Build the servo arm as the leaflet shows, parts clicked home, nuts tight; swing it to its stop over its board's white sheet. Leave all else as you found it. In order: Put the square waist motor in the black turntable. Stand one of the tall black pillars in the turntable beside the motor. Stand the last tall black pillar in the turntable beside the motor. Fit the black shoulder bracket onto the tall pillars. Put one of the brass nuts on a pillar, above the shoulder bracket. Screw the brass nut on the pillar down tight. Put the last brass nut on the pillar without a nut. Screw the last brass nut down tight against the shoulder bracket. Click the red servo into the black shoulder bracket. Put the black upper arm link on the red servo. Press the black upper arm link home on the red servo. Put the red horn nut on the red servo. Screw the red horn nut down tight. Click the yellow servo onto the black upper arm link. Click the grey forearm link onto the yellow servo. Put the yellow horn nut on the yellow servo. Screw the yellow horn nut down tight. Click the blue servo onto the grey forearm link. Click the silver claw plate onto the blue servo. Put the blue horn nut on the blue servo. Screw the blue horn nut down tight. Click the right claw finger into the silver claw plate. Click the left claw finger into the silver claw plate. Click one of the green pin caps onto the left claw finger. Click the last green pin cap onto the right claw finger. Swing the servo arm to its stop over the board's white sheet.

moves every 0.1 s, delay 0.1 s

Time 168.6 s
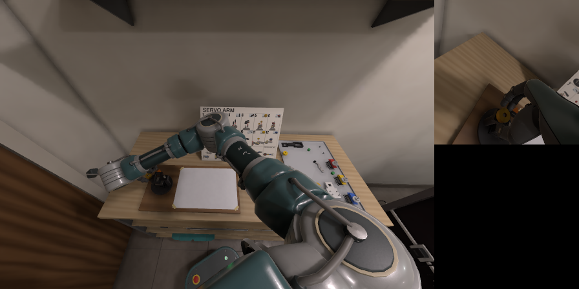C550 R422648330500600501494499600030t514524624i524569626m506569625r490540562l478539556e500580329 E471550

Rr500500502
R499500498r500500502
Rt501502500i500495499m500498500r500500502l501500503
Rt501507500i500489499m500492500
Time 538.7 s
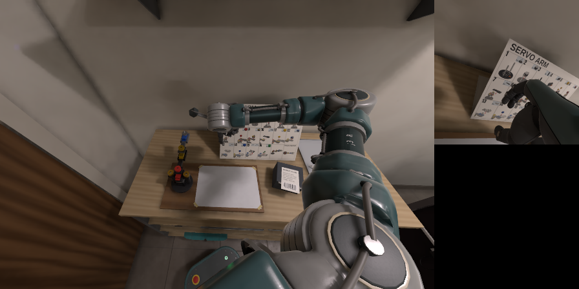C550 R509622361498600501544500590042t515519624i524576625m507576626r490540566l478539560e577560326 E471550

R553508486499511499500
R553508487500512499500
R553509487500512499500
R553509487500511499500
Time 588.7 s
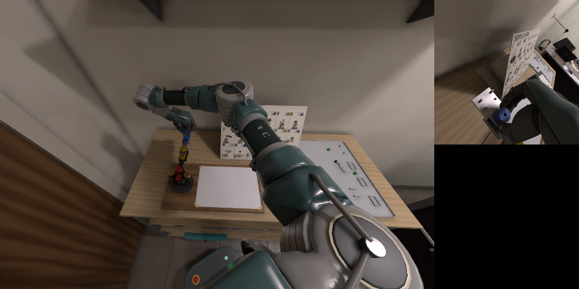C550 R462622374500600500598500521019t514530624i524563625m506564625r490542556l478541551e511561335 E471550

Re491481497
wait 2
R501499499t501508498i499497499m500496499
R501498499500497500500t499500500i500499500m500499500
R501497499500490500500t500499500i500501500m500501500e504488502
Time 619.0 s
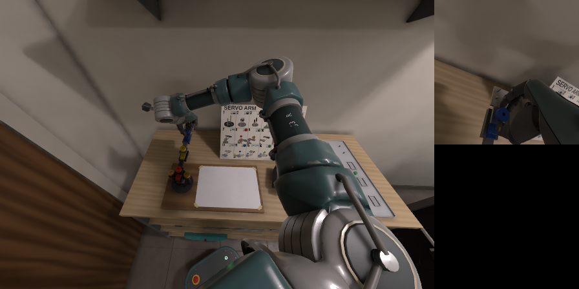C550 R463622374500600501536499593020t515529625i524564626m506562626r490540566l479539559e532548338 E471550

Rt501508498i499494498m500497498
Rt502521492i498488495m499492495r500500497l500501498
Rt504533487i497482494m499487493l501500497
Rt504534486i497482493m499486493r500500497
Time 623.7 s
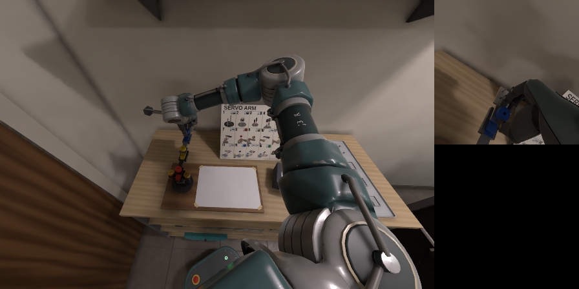C550 R462622374500600500514500599018t515531624i523565625m506563624r491540562l479539556e537548338 E471550

R498499499500534500500t504530487m499487494r499500497l501501498
R499499499500535500500
R500499498500534500500t511530487i498486495m499485493r500501498l500501498e471508498
R501499498500534500500t515529488r500501498l500500498
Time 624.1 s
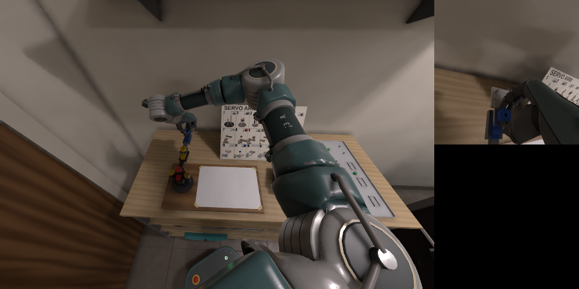C550 R462623374499600500558500582016t506532623i524562624m506564625r490540558l479540554e526551338 E471550

R500498498500534500500
R499498499500531499500t517528488r499501499l500501498
R499498499500519499500t518528488m499488495r500502499l500501499
hold
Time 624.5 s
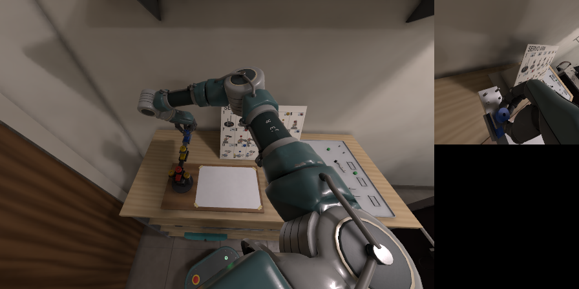C550 R462623374500600500589500545012t504534622i525561624m506561623r490541557l479541552e515554336 E471550

Rt521527488i495485494
hold
Rt515520493i497489496m500493497
Rt505506499i500496499m500498499
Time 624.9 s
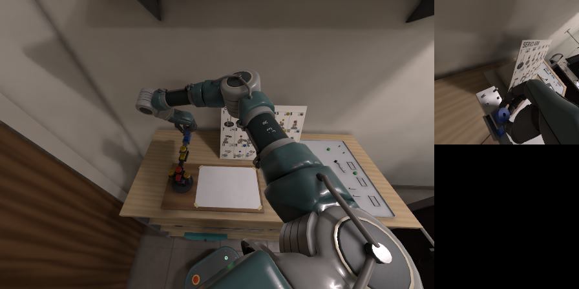C550 R463623373500600500592500540011t505535622i525562624m505560623r490543556l478541551e514555336 E471550

Rt500499500i501500500m500501500
Ri500501500m500501500
Rt501499500i500502500m500502500
Rt501498500i500503500m500502500
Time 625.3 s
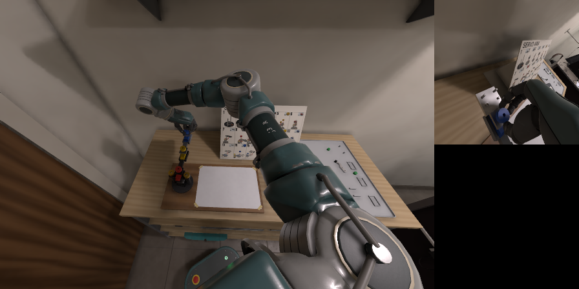C550 R462622374500600500592500540015t503533622i526563625m505562624r490543556l478541551e514555336 E471550

Rt504492501i500507500m500507500r500499502l500499501
Rt509489502i499509501m501510501r500498504l500499503
Rt510491502i498506501r500499503
Rt507496501i498501500m501503501r500499506l501499505
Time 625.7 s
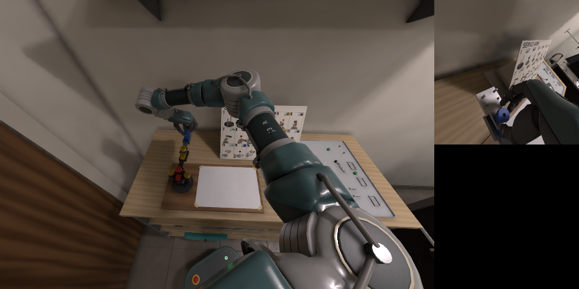C550 R462622374500600500592500540031t509525623i526571625m505570624r491541559l478540553e514555336 E471550

R500498498l500500504
R500492498r500499504l500500503e500493499
R500485499t501501500l500500502
R499480499r500500502
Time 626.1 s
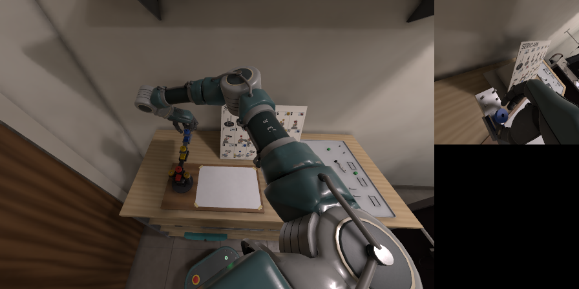C550 R463620374500600500592500540034t514522624i524571625m506571625r491540564l478540557e514553336 E471550

R499480498e498488499
R500488498r500500502l500500501e498490499
hold
hold
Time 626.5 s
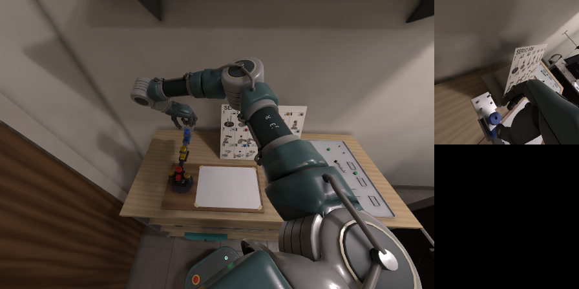C550 R462614374500600500592500540033t514523624i524571625m506571625r491540566l478540559e514548336 E471550

Rl501499501
hold
hold
R499499498
hold
R499499498
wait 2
B499499500
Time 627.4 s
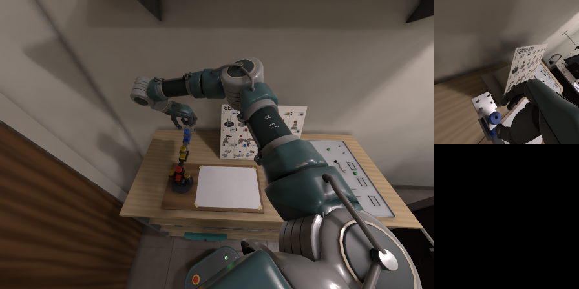C550 R462614374500600500592500540033t514523624i524571625m506571625r491540566l479539560e514548336 E471550

B497494500
B492486500
B486477500
B481468500
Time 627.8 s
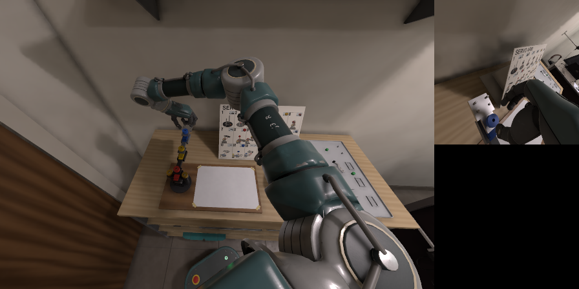C550 R463614373500600500592500540033t514523624i524571625m506571625r491540566l479539560e516548336 E471550

B476461500
B473456500
B471452500
B470450500
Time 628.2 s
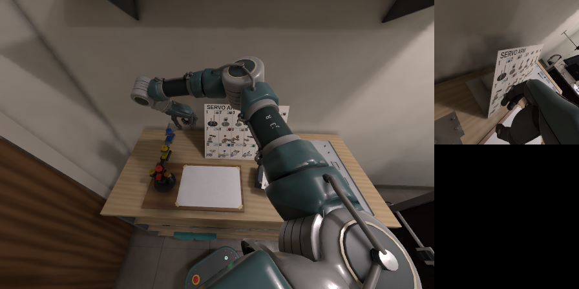C550 R463614374500600500592500540033t514523624i524571625m506571625r491540566l479539560e512548336 E471550

B470449501
B471451501
B472454500
B475459500
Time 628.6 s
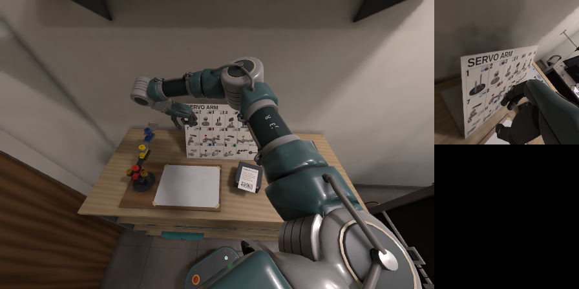C550 R462614374500600500592500540033t514523624i524571625m506571625r491540566l479539560e511548336 E471550

B479465500
B484473500
B488481500
B494490500
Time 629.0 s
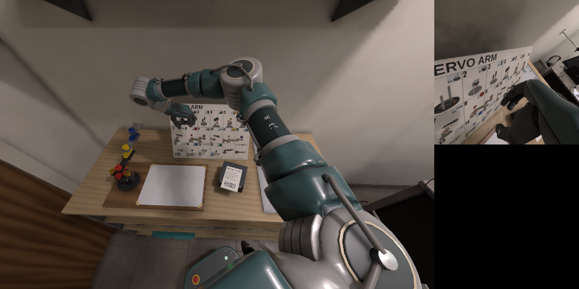C550 R461614374500600500592500540033t514523624i524571625m506571625r491540566l479539560e511548336 E471550

hold
hold
hold
hold
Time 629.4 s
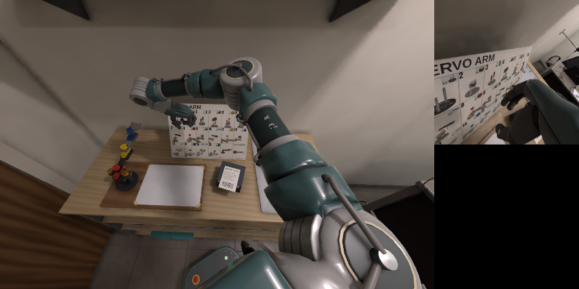C550 R462614373500600500592500540033t514523624i524571625m506571625r491540566l479539560e514548335 E471550

hold
hold
hold
hold
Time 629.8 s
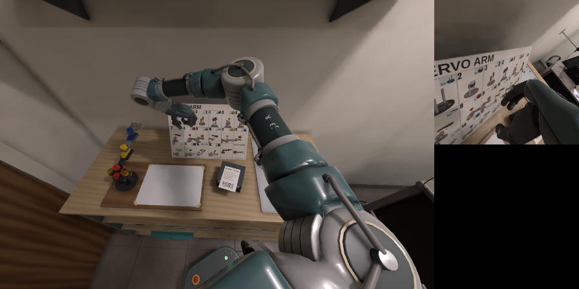C550 R462614374500600500592500540033t514523624i524571625m506571625r491540566l479539560e514548336 E471550

R514503496500491500500t501501500i500499500m500498500
R530506494500481500500t501503500i500496500m500495500
R544508493500475500500
R548510492500471500500t500503500
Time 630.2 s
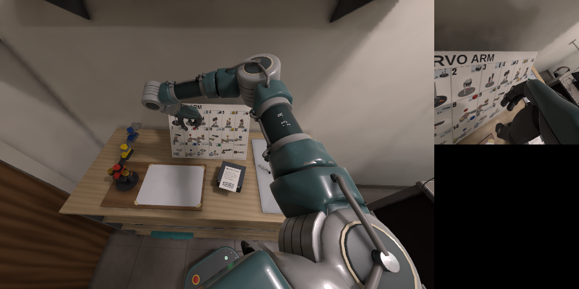C550 R474616372500600500580500560027t515525624i524568625m506567625r491540566l479539560e531547338 E471550

R549512491500469500500t500502500e569495494
R549512490500469500500t501512497i499495499m500494498r499500498l500501498
R550512489500469499500t500499500i500501500m501500500r499500500l500501500
R550512490499468499500t500509498i499496499m500495498r500500499l500500499
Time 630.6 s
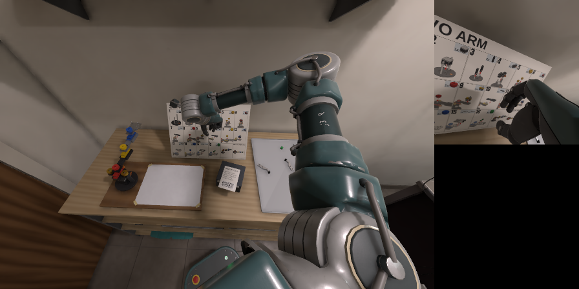C550 R493621370500600501549499587018t516531623i524565625m506564624r490540565l479539559e553545335 E471550

R549513490499468500500t499495502i500502501m500503501r500500501l500500501
R549513490500468501500
R550513490500468500500l500500501
R550513490500469500500
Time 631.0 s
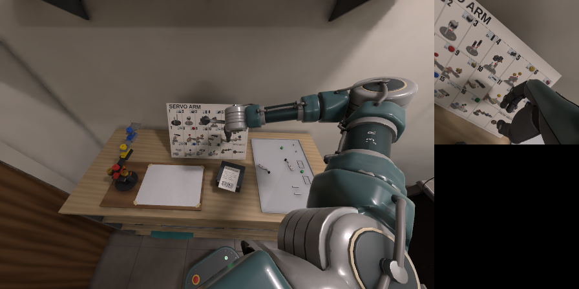C550 R514627366500600500502500600022t515529624i523566625m506565625r490540566l479539559e585551320 E471550

R549513491500469500500
R547514491500470500500e538516443
R542512492500473500500
R537511493500476500500
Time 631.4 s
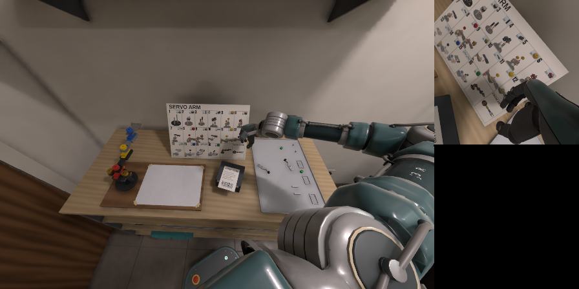C550 R535634363501600500458501591024t515528624i523566625m506566625r490540566l478539560e607561295 E471550

R535510494500478500500
R534510494501479500500
R533509494501479500500e505490490
R532510494500479499500
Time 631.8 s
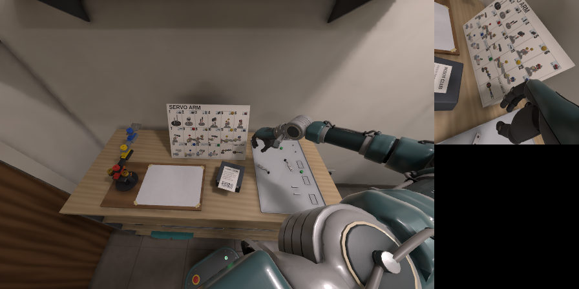C550 R551639361500600500431500572024t515528624i523566625m506566625r490540566l478539560e612563282 E471550

R534511494500477499500
R536511493500475500500
R540514492500473500500
R544516492500471500500
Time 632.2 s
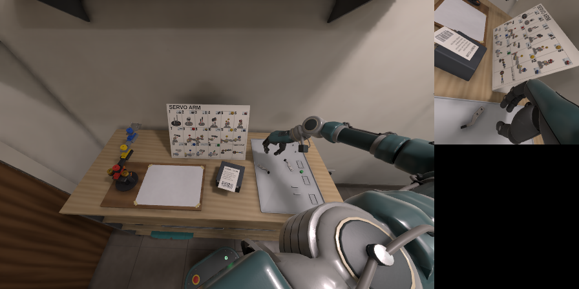C550 R567644358501600500410501543024t515528624i523566625m506566625r490540566l478539560e613562280 E471550

R546518492500470500500
R546519491500470500500
R543520492500471500500
R537521493500475500500
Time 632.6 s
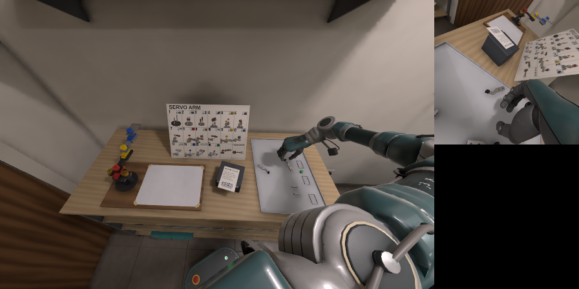C550 R586652355499600501400499501024t515528624i523566625m506566625r490540566l478539560e611563287 E471550

R527521495500482499500e479499540
R515521496500489499500e481505531
R506517496500494499500
R502508497
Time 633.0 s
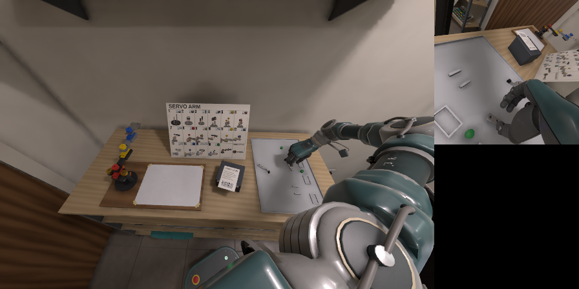C550 R597660353499600501403499477024t515528624i523566625m506566625r490540566l478539560e603561301 E471550

hold
hold
hold
hold
hold
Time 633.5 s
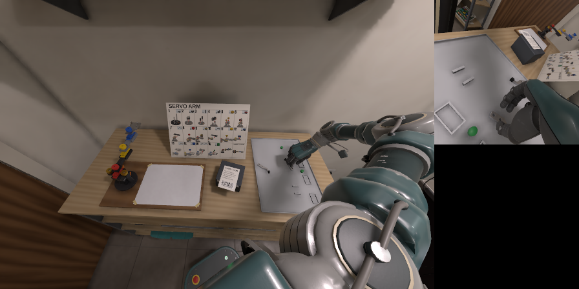C550 R597662353499600501403500476024t515528624i523566625m506566625r490540566l478539560e601562303 E471550

R498497497
hold
hold
hold
R499504498
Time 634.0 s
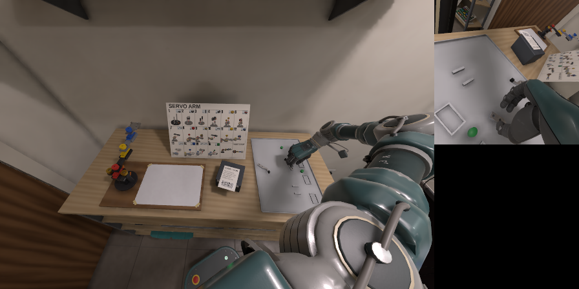C550 R597662353500600501403500476024t515528624i523566625m506566625r490540566l478539560e602562303 E471550

R498511497
R498514496
R499515496
R499512497500501501500
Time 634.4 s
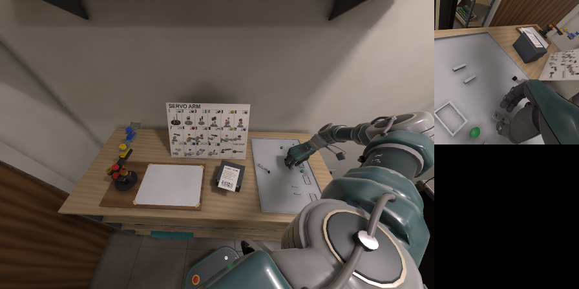C550 R597666353500600501403500476024t515528624i523566625m506566625r490540566l478539560e600564305 E471550

R499505497
R499500498500500500500
R499499498
hold
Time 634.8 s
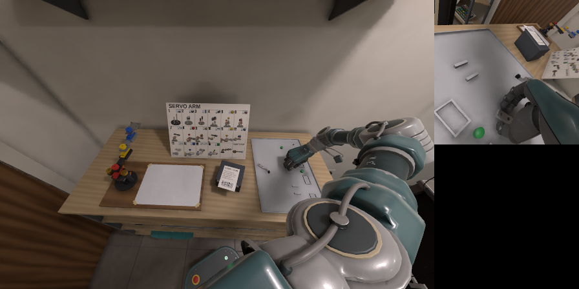C550 R597669353499600501403499477024t515528624i523566625m506566625r490540566l478539560e599567305 E471550

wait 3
R499500499
hold
Rt500499500
hold
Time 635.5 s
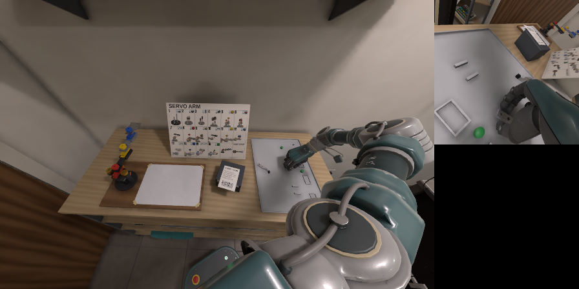C550 R597669353499600501403499477024t515528624i523566625m506566625r490540566l478539560e599567306 E471550

Rt500502500i500498500m500498500
Rt500504500i500495500m500496500
Rm500496500
Rt500505500i500495500m500495500
Rt500505500i500495500m500495500
Rt500505500i500495500
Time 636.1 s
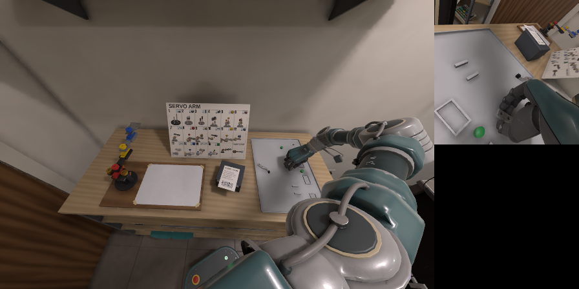C550 R597669353499600501403500477016t515530625i523561626m506561625r490540566l478539560e599567306 E471550

Rt500506500i500494500m500495500
R498500498t500502500i500494500m500499500
Rt500506498i500498499m500499499
Rt501511496i499497498m500497498r500500498l501500498
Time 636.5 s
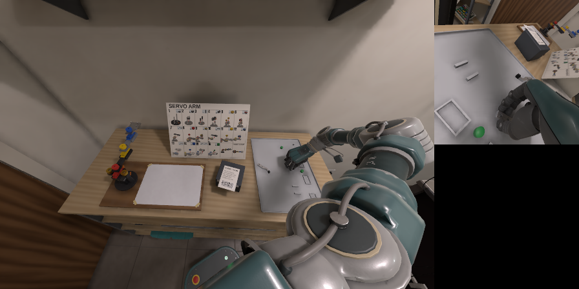C550 R597669353499600501403500477012t515531626i524557626m506558626r490540566l478539560e599567305 E471550

Rt501515495i499496497m500495497r500500497
R499498498l501500497
R499494498i499494498m499494498r500500497l501500497
R498486499r500500497
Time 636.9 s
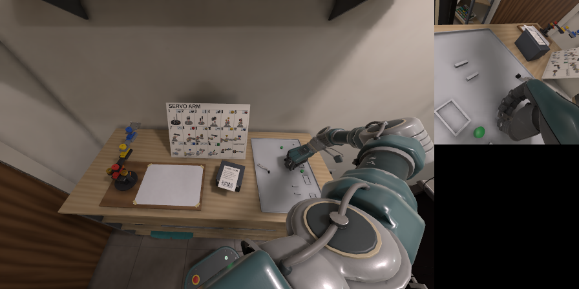C550 R597669353499600501403499477010t515533624i524557625m507558625r490540564l479539558e599567305 E471550

R496479499l500500498
R486474497500501500500r500500497l500500498
R474471496500502500500
R462471497500503500500t502512497m500494497r500501497l500501498
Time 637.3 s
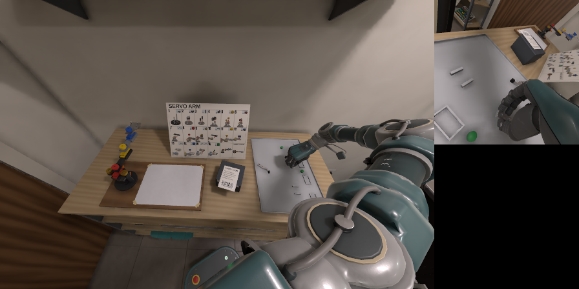C550 R594661353499600501403499477010t515533624i524557626m506558625r490540561l479539555e603562300 E471550

R455473498500503500500
R452476498500503500500
R453478499500503501500r500501498l500501498
R458481500500503501500
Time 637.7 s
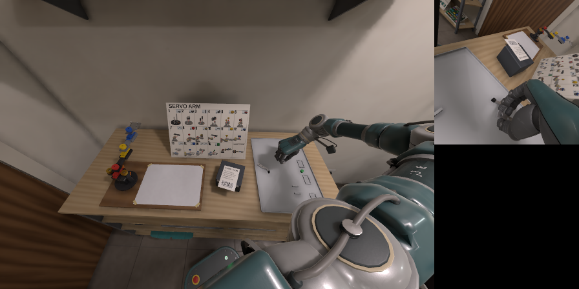C550 R576650352500600501402500481010t515533625i524557626m506558625r490541558l479540553e608558292 E471550

R465485500
R479491500i498493498r499501499l500501499
R492496499
hold
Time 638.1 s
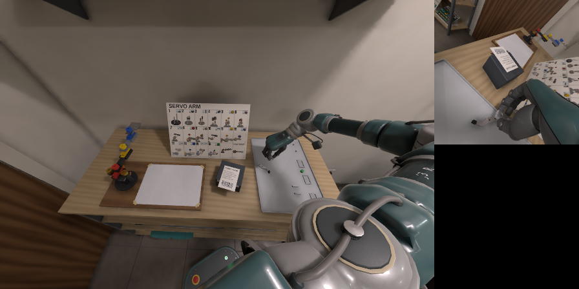C550 R562644352500600500401500484010t515533625i524557626m506558625r490542556l478542551e609558292 E471550

hold
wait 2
R500500499
hold
hold
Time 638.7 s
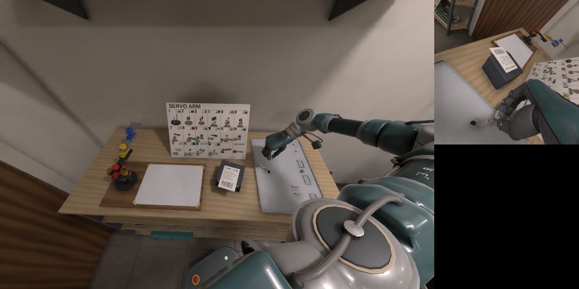C550 R562644352499600500401499484010t515533625i523557626m506558625r490542556l478542551e608558292 E471550

R499499499
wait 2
B502503500
B507512500
B515525499
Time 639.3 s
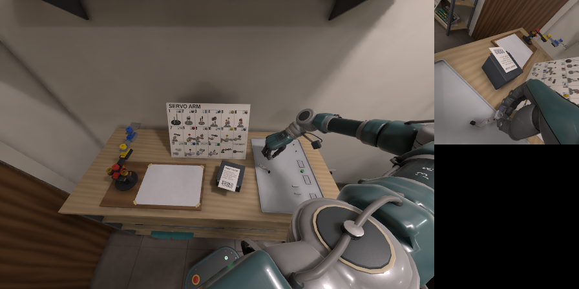C550 R562644352499600500401499484010t515533625i523557626m506558625r490542556l478542551e608558292 E471550

B523536499
B528544500
B530547500
B528545500
